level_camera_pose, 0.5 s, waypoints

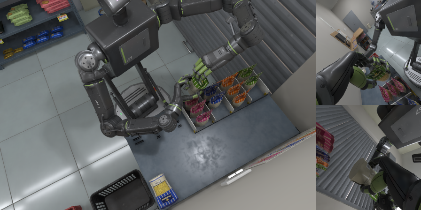R 133 883 466, 90 -9 43, -43 3 90, 60, tips 16 9 124, 24 85 125, 6 85 125, -10 41 65, -21 39 59. L 155 782 474, -18 98 -10, 92 21 33, 62, tips 15 -8 125, 21 -85 125, 4 -85 125, -13 -85 122, -27 -86 109. Base. Camera 1170, -4 92 39, 100 4 0
R533721366590491543457503590060t500500500i500500500m500500500r500500500l500500500 L539696369482598490592521533062t500500500i500500500m500500500r500500500l500500500 B500500500

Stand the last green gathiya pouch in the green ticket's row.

R533721366590491543457503590058t500501500r500500499 L536708367481598491592521532062l500498500
